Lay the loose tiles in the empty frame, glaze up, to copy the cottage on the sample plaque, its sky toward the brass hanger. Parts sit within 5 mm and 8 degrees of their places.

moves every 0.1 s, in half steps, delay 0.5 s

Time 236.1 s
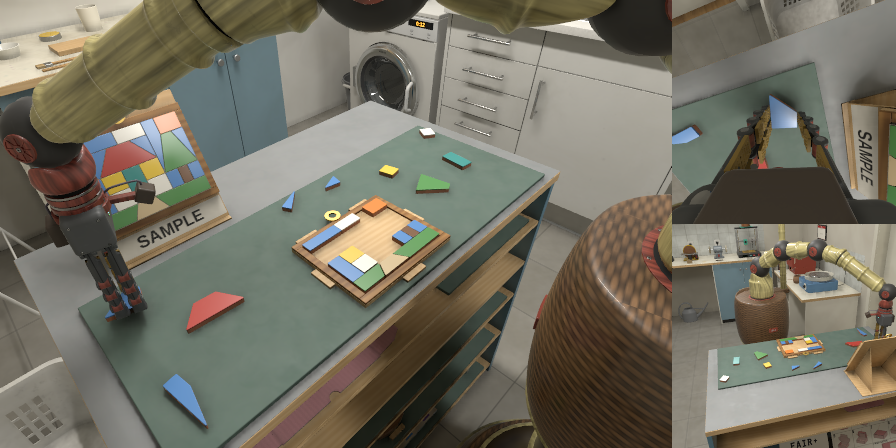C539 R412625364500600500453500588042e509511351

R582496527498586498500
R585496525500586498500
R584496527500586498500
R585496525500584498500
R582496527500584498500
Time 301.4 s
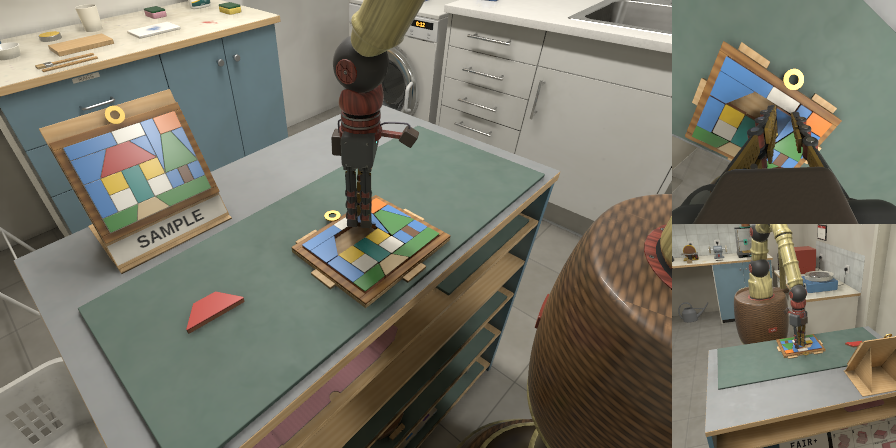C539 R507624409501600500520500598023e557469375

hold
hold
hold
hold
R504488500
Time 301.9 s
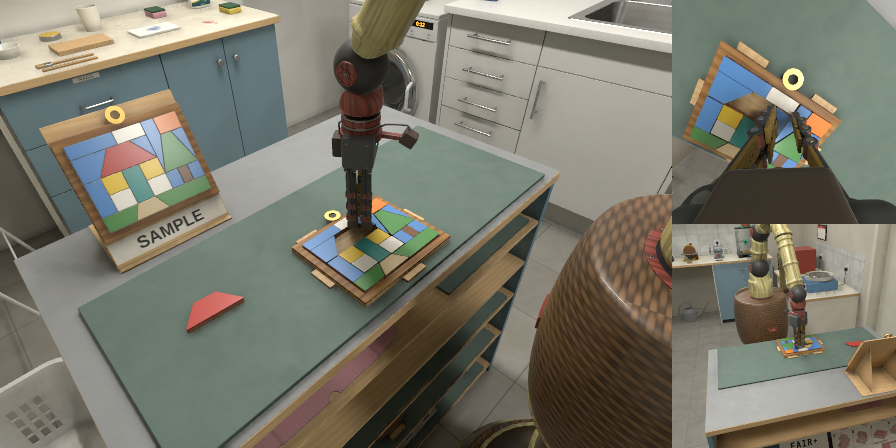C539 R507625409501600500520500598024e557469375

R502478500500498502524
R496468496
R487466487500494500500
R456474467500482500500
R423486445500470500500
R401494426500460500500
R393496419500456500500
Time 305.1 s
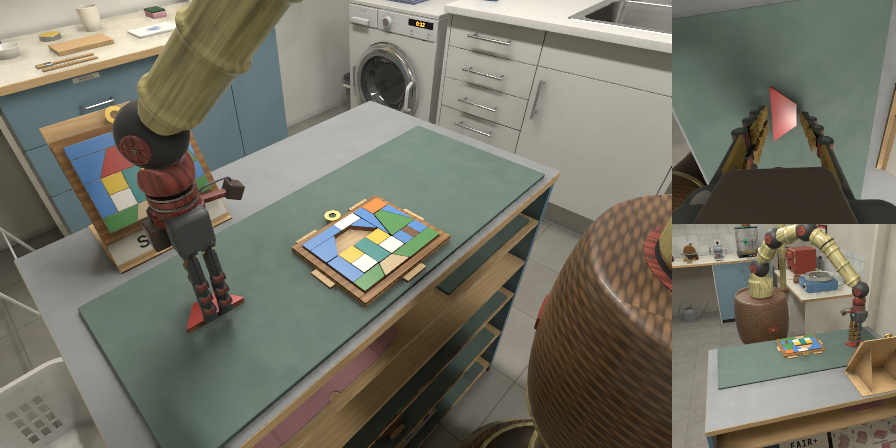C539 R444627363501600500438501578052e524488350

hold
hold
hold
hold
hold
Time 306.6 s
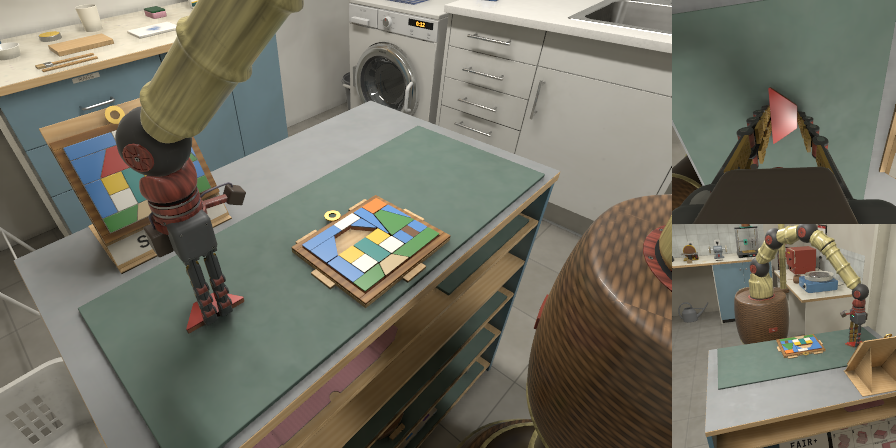C539 R444629363501600500438501578042e523490350

R594472560500496500500
R600482564
R602492565500496498500
R602496565500496498500
R602500565500496498500
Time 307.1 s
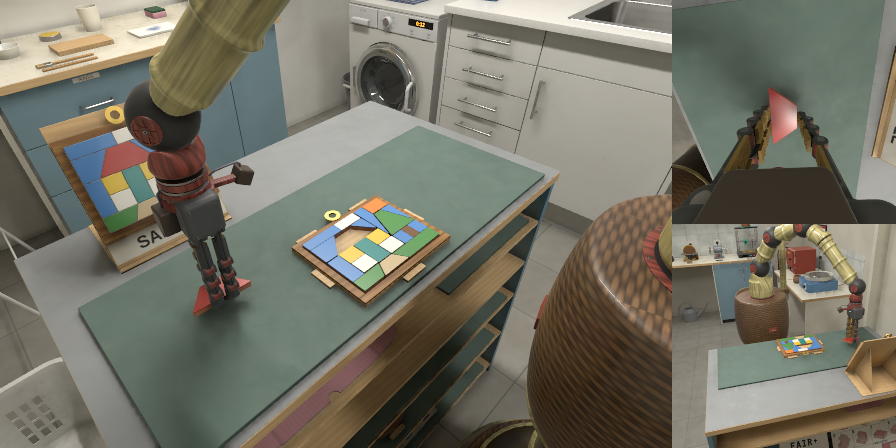C539 R450621367500600500437500578042e528484351

R604502565500496498500
R604506565500496498500
R600510564502496498500
R587512556
R567510542502498498500
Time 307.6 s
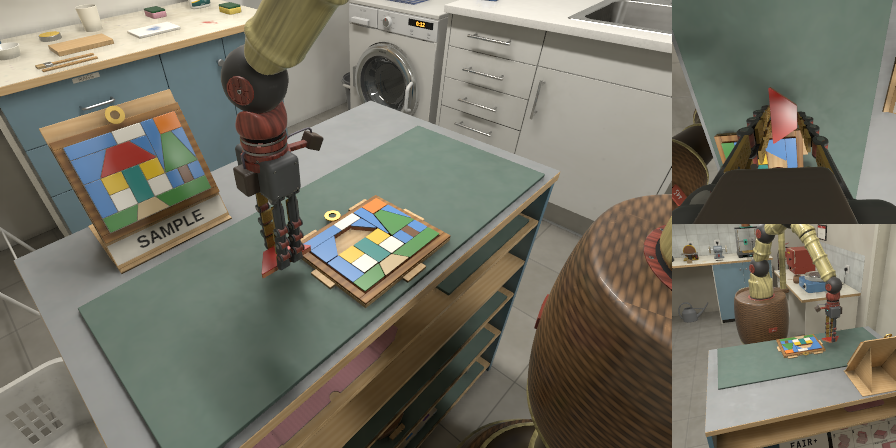C539 R475618383500600499435500576042e542472359

R540506527
R521502511
R508500504
hold
R502496500
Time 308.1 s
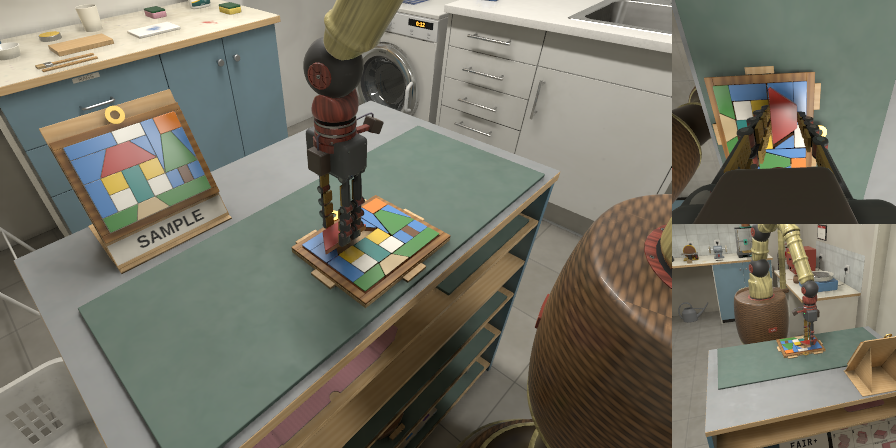C539 R498621398500600499433501574042e554468367

hold
hold
R502498500
R502502500
R502506498
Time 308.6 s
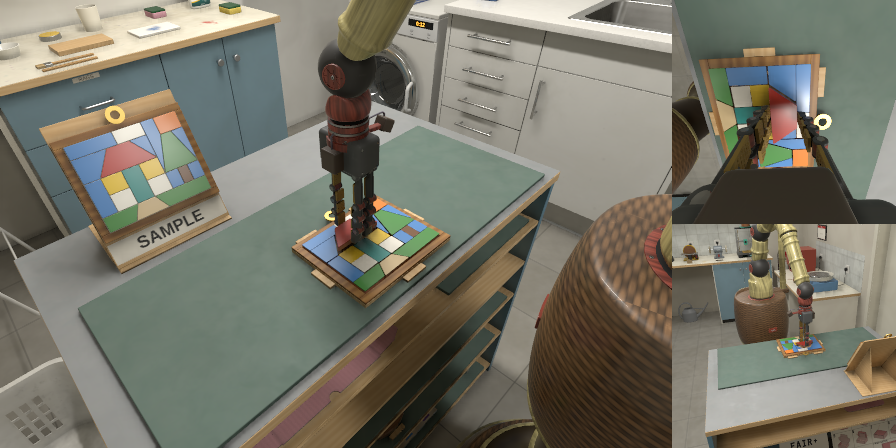C539 R502622400501600500432501573042e555468369

R502508498
R502506500
R502504500500500502500
R502502500500500502510
R504500500500500500505
hold
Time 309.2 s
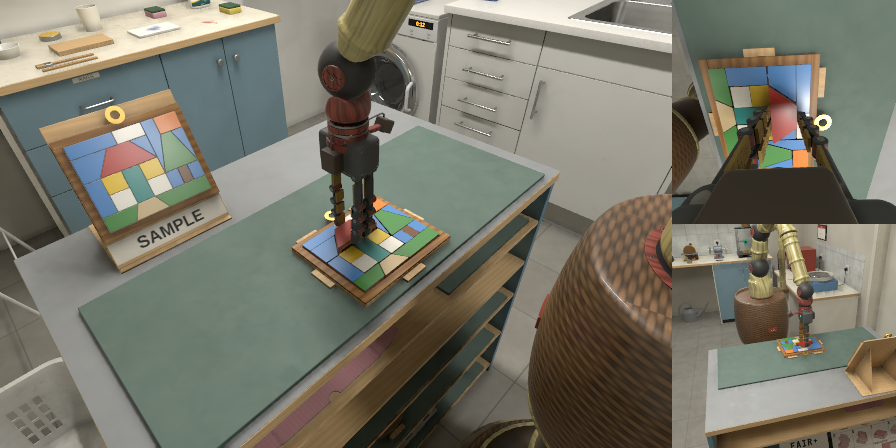C539 R502623400501600500432501573042e555468369

hold
hold
hold
hold
hold
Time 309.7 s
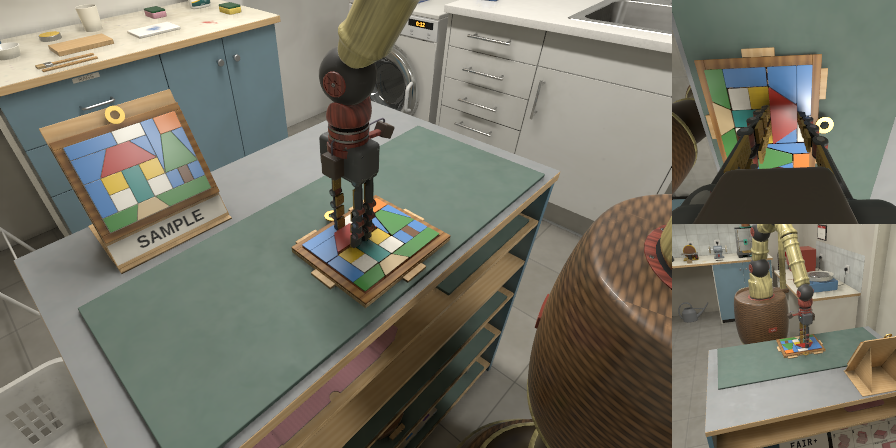C539 R502625400500600500432501573043e554469370

R502488500
R502476500500500502540
R502462498500500502540
R503452492500500500540
R499436478500500500540
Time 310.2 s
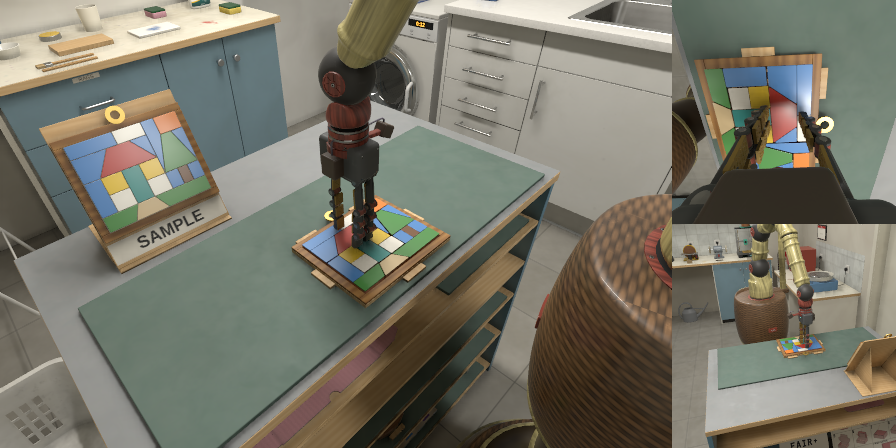C539 R502625400501600500432501573048e554469370

R496424464498500500540
R495412454498500500540
R495408452500498500540
R497418458500498500540
R496434468498500500533
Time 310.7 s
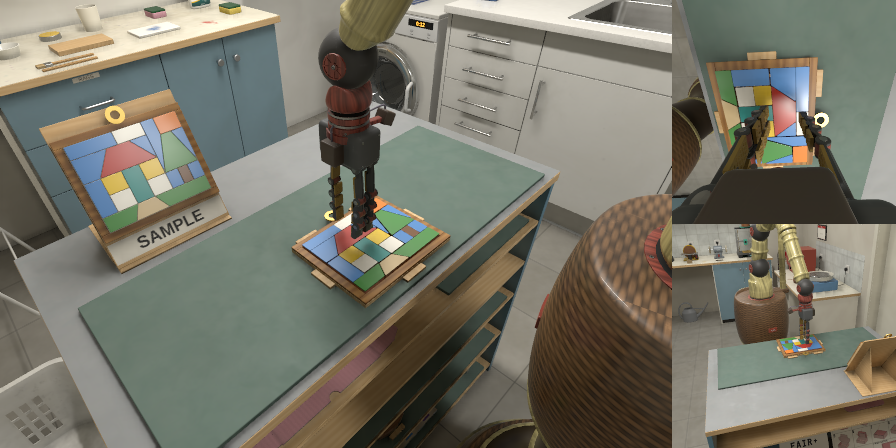C539 R502617399500600500432500573049e557465368

R499462482
R499480492498500498500
hold
hold
hold
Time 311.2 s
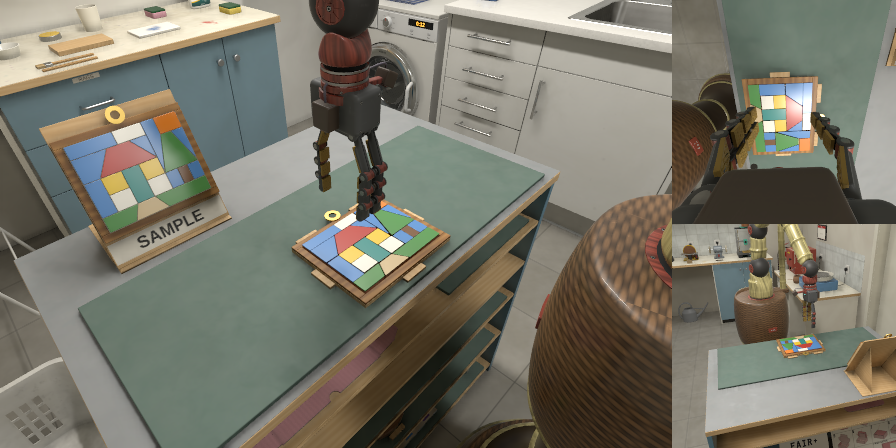C539 R500597388499600500431500573090e568454357

hold
R504496500
hold
hold
hold
hold
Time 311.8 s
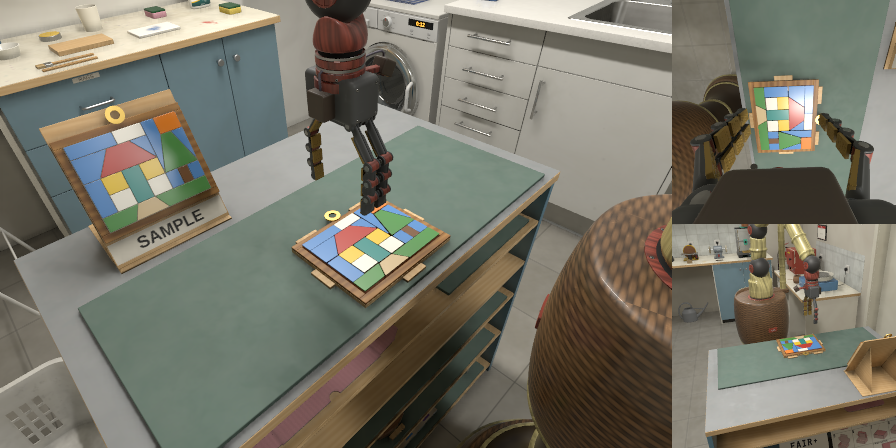C539 R499594386501600499432501573110e570452355

hold
hold
hold
hold
hold
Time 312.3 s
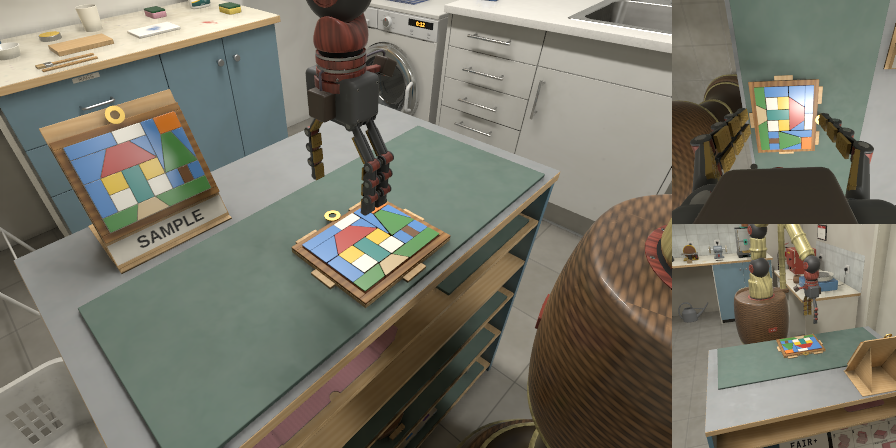C539 R500594386501600499432501573110e570452355

hold
hold
hold
hold
hold
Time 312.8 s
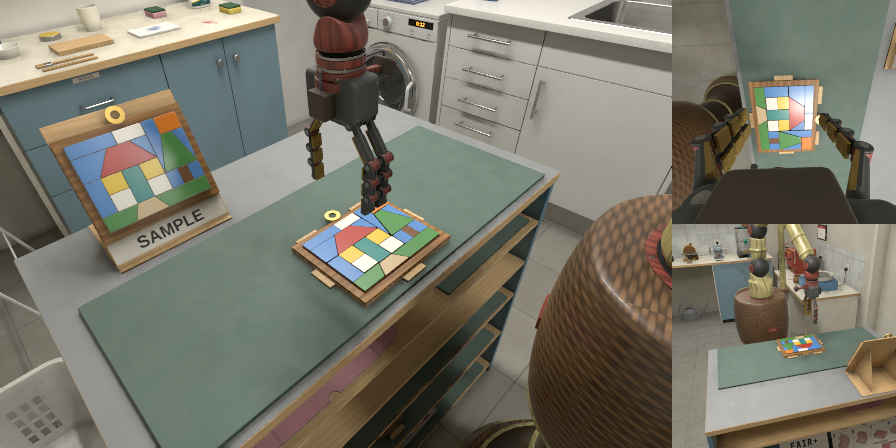C539 R500594386501600499432501573110e570452355

done
